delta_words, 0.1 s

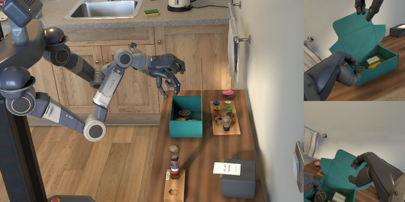R 50 739 1546, 52 82 24, 85 -53 -5, 28, tips 15 26 124, 24 68 125, 6 68 125, -10 40 66, -22 39 60. L 23 891 1647, 25 90 -36, -95 30 11, 28, tips 15 -25 124, 24 -68 125, 6 -68 125, -10 -40 67, -21 -39 60. Base. Camera 1000, -3 49 87, 100 7 0

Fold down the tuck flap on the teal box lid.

R right 32 up 32 near 16 tipaway 1 tipright 3t500500500i500500500m500500500r500500500l500500499 L right 2 down 2 near 5 tipnear 1 ccw 1 close 1t500499500i500500500m500501500r500500500l500500500 B500500500
